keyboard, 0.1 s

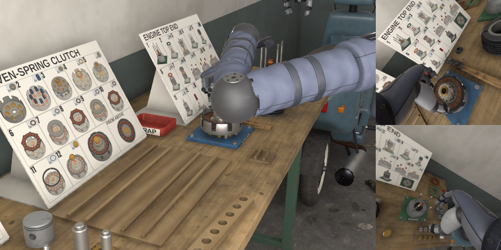R 373 239 1625, 0 100 0, -70 0 71, 54, tips 15 12 125, 24 81 126, 6 82 125, -10 40 66, -22 39 59. L 93 431 1240, 2 100 -2, 58 -2 -81, 54, tips 15 0 124, 15 -94 125, 7 -44 75, -10 -40 66, -22 -39 60. Base. Camera 532, 0 37 93, 100 0 0

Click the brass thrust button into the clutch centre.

L> d6 r7 w5 x9 thumb 0 -9 0 index -1 10 0
